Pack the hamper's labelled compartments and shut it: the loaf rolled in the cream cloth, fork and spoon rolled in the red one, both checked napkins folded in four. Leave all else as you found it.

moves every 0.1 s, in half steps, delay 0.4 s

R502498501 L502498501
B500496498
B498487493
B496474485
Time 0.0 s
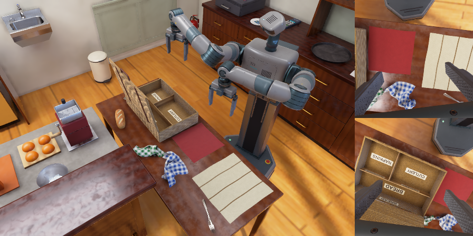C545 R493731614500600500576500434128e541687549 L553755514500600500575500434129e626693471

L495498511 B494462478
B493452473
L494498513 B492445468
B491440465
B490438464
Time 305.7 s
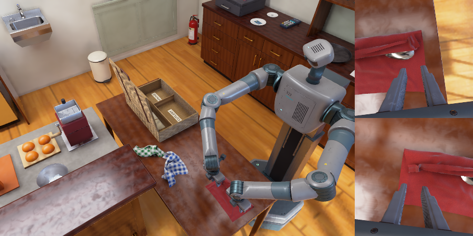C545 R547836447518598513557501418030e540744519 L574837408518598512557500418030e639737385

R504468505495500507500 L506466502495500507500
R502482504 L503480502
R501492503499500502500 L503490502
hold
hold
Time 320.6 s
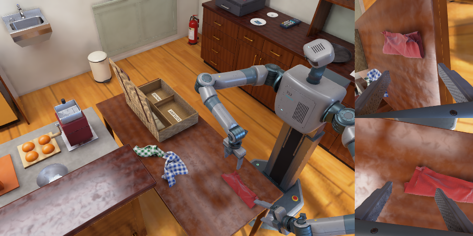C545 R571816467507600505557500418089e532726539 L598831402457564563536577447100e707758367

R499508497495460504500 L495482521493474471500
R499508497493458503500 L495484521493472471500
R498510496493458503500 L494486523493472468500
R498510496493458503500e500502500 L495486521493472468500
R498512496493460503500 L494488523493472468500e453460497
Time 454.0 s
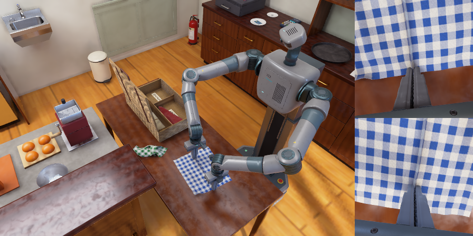C545 R519851500500600500410500456002e514745577 L545851446499600500590501544003e622752425

R503446502 L505446503503500499500
R501448503498500499500 L503446502503500499500
R501448503498500499500 L502446504503500499500
R499448504495498497500 L503446507506498502500
R499446504491496496500 L506446509508496503500
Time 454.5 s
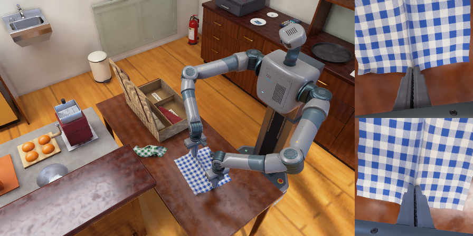C545 R519844501500600499410500456002e513741578 L546844446499600500590501544003e624748423

R497446505489494495500 L506446512509494504500
R495448507489494495500e493478532 L507448515511494505500
R495448507490494493500e494478530 L505448513510494507500
R493448507490492493500 L508450513510492507500
R493448507490492493500 L507448515513492506500
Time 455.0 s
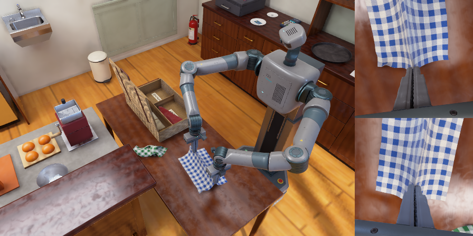C545 R518833501502600496411500455002e512736583 L546832446498600504589500545003e626742421

R492450509487492494500 L506448516513492506500
R489450509486490493500 L506450519514490507500
R488452511487490491500 L506452519513490509500
R489460509488490492500 L506460516512490508500
R490470508492494494500 L504468512508494506500e512490494
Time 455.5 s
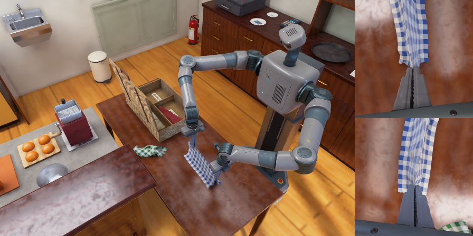C545 R517822502507599488413500450002e510731591 L547822449493599512587500550003e632739417

R495482504 L503482507506496502500
hold
L503498502
hold
hold
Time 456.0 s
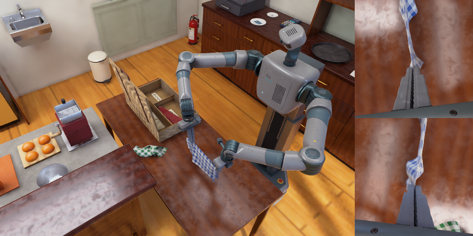C545 R514813504513597480416500445002e509730600 L548813453487597519584501555003e637736414

hold
hold
hold
hold
hold
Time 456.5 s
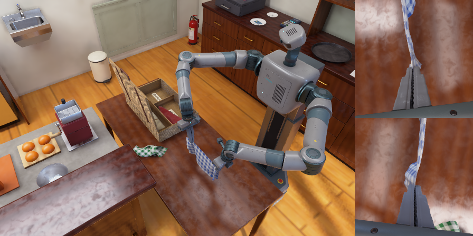C545 R514813504514597480416500445002e509729601 L548813453487597521583500555003e638736414

hold
hold
hold
hold
hold
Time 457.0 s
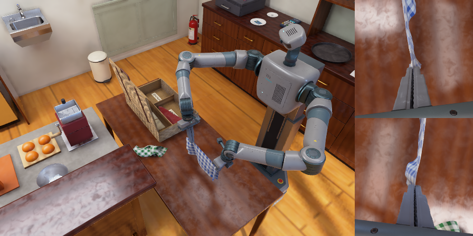C545 R514813504514597480416500445002e509729601 L548813453487597521583500555003e638736414

R505506506499498502500 L507506505499500502500
R509514508 L512514508498498503500
R515526513498498503500 L517526514498496503500
R519532515497500505500 L522532518498496503500
R524536519497500505500 L525536520497496505500
R527534521497500505500e499512516 L528534522497496505500
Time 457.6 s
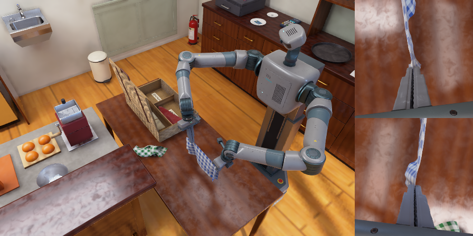C545 R514813504513597480417500445002e509729601 L548813453486597520583500555003e638736414

R528532522497500505500e499512516 L530532523497498505500
R529532525497500505500e499512516 L531532526497498505500
R531530526497500505500e499514516 L532532524497498505500
R531532526497502505500e499516516 L533532526497498505500
R531530526e499516516 L533530526497498505500
